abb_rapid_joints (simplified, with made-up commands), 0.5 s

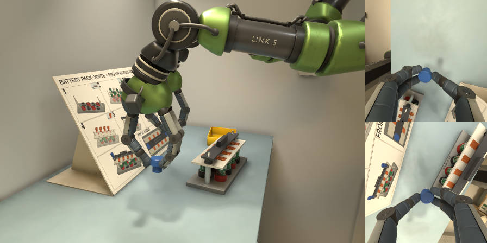R joints -17 29 68 -6 -68 -168, 649 -49 146, -17 -2 -98, -98 -11 18, 18, tips 0 -19 145, 12 17 146, -12 16 147. L joints -5 29 68 6 -68 169, 671 167 145, -17 5 -98, 95 -26 -17, 18, tips 0 18 145, 12 -16 146, -12 -17 146. Torso joints 840. Base. Camera 642 675 348, -3 -97 -25, -100 2 4
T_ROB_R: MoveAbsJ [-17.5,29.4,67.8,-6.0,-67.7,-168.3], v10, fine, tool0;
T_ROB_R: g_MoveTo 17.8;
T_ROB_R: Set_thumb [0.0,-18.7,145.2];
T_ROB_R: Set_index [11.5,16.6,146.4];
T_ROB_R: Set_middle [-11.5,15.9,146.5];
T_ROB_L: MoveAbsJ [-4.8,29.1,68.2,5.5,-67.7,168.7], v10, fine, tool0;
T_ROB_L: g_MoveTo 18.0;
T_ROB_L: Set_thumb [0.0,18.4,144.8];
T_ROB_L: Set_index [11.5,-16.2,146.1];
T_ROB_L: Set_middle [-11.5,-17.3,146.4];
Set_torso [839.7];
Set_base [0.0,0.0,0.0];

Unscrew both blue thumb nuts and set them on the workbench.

T_ROB_R: MoveAbsJ [-14.4,29.0,52.9,-12.6,-54.0,-154.7], v200, fine, tool0;
T_ROB_R: g_MoveTo 2.7;
T_ROB_R: Set_thumb [0.0,-11.1,142.6];
T_ROB_R: Set_index [11.5,10.5,144.0];
T_ROB_R: Set_middle [-11.5,10.8,144.7];
T_ROB_L: MoveAbsJ [-5.0,28.4,53.7,9.6,-53.5,160.1], v200, fine, tool0;
T_ROB_L: g_MoveTo 2.9;
T_ROB_L: Set_thumb [0.0,12.1,142.8];
T_ROB_L: Set_index [11.5,-11.5,144.8];
T_ROB_L: Set_middle [-11.5,-12.5,145.2];
